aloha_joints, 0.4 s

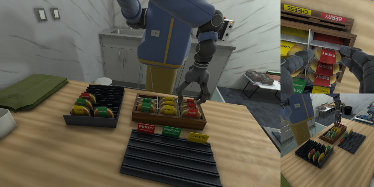R joints 115 -6 -109 106 -62 17 93, 566 255 100, 1 1 -100, -31 95 1, 65, tips 0 -45 176, 15 39 177, -15 47 178. Torso joints 603. Base. Camera 1167 160 503, -79 -23 -57, -31 95 5
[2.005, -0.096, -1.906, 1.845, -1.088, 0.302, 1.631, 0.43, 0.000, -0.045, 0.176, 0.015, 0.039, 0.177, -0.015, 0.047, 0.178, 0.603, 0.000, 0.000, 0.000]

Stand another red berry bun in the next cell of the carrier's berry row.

[2.005, -0.095, -1.906, 1.848, -1.087, 0.300, 1.632, 0.45, 0.000, -0.047, 0.176, 0.015, 0.041, 0.177, -0.015, 0.049, 0.178, 0.603, 0.000, 0.000, 0.000]
